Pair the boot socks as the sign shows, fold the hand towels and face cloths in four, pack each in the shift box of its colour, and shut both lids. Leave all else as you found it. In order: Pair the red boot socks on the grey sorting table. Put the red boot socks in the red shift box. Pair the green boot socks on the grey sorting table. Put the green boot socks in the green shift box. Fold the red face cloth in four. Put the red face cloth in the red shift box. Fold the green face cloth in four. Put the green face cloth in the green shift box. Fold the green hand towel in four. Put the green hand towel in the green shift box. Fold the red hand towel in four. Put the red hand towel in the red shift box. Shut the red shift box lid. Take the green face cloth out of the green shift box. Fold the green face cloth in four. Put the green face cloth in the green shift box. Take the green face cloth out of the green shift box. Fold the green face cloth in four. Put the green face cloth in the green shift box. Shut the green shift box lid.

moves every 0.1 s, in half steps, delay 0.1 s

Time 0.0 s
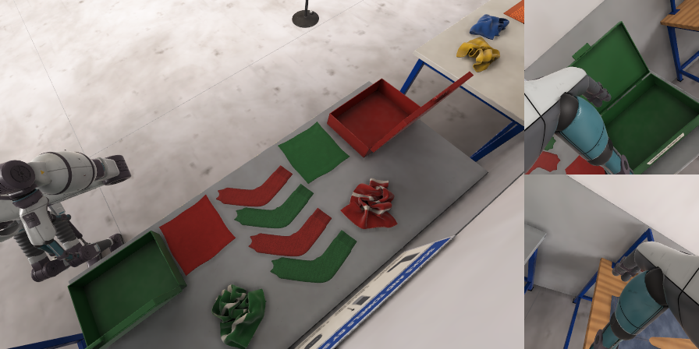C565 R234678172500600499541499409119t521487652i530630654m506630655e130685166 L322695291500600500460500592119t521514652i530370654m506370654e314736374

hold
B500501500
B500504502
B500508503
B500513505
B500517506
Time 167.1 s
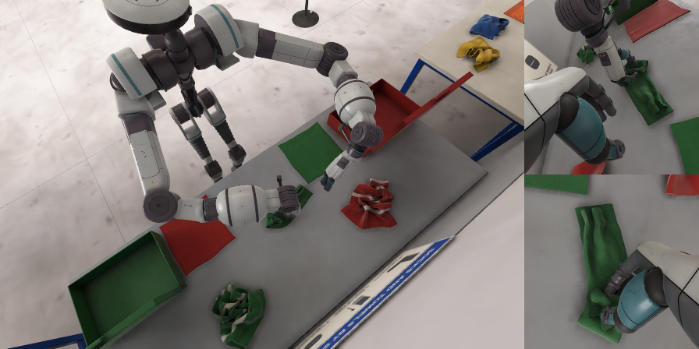C565 R497779335443582496582557506030t521532653i530583655m506584654e395704320 L554748361500600500567500575045t521475653i530409654m506409654e560703488

R492496499t500499500i500502500m500500501
R494496501m500498500
R496494501
R500490500i500499500
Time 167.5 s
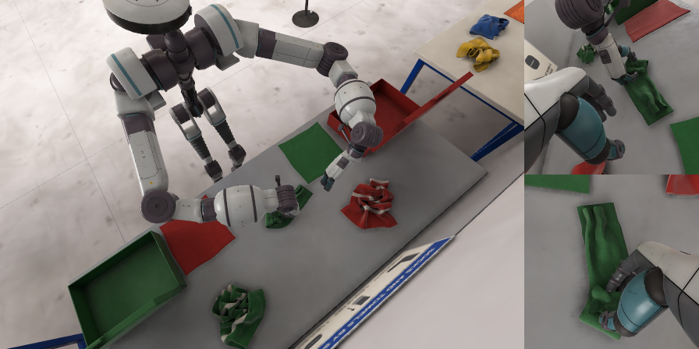C565 R495778335443582496582557506033t521531653i530585655m506585654e393704319 L554748361500600500567500575045t521475653i530409654m506409654e560703488

R506484499
R510476501
R512470502
R516466500
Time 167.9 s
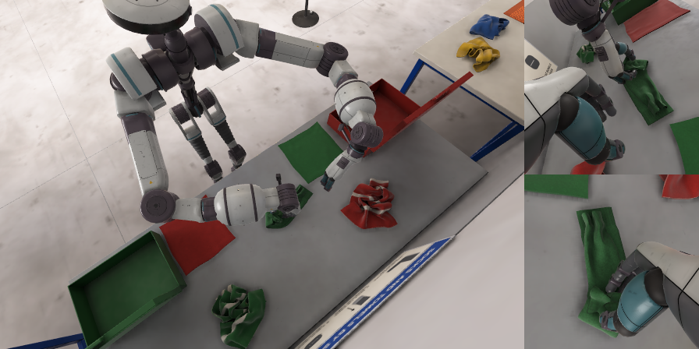C565 R497772335443582496582557506032t521531653i530584654m506584654e395702319 L554748361500600500567500575045t521475653i530409654m506409654e560703488

R516464500
R510476501
hold
hold
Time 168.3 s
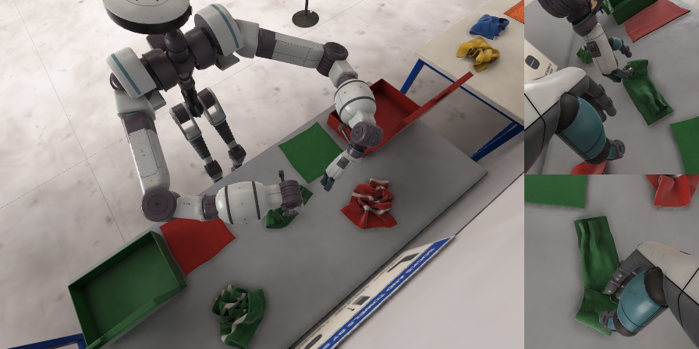C565 R499768335443582496582557506032t521531653i530584654m506584654e397700319 L554748362500600500567500575045t521475653i530409654m506409654e560703488

hold
hold
R499486492501500494500 L496502497t500501500i500499500m500499500
R496472483502502486500 L493506495t500502500
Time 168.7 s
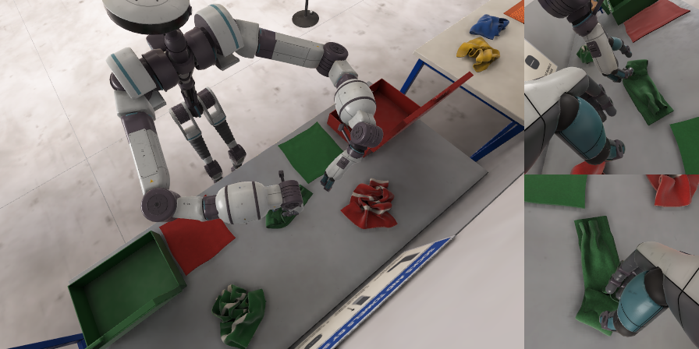C565 R499768335444583496583556506032t521531653i530584654m506584654e396700319 L554748361500600500567500575045t521475653i530409654m506409654e560703488

R489458474501504478500e442486478 L487508492
R482454467502504472500e426486476 L483510492t500501500i500499500m500499500
R473456458502502472500 L483512492
R468460451501502474500 L485514494
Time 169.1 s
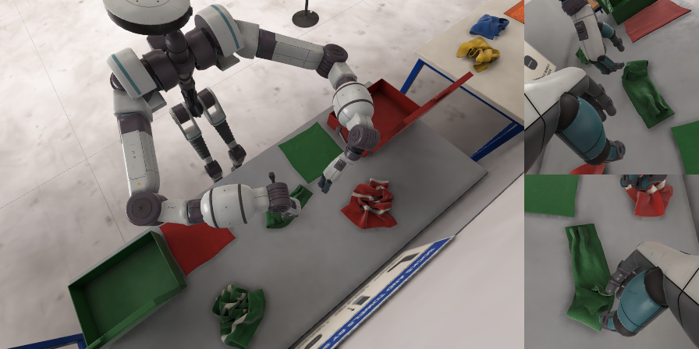C565 R497759328460592498592540505032t521531653i530584654m506584654e381697314 L551750359500600500567500575048t521476653i530408654m506408655e560705487

R460470448501500480500 L484518496
R455476446502498482500 L486516496
R449480443502498484500 L488512496498502500500
R447484443502498486500e422494498 L488512498
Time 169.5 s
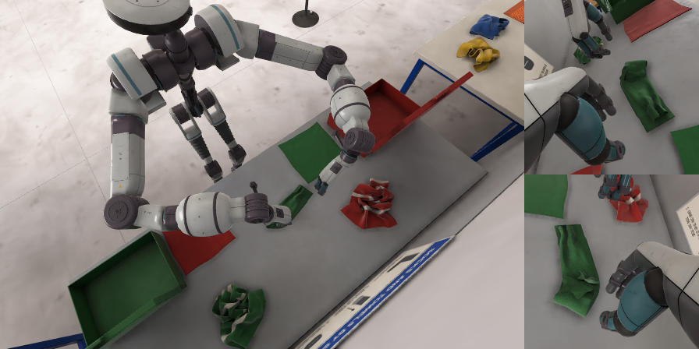C565 R487753315475597498597525506032t521531653i530584654m506584654e364698312 L548754359500600500567500574048t521476653i530408655m506408655e559706486

R445486444502498488500 L488510500
R444490448501500490500 L490510503
R450496453501500490500 L492512503
R457496460499498492500 L494508501
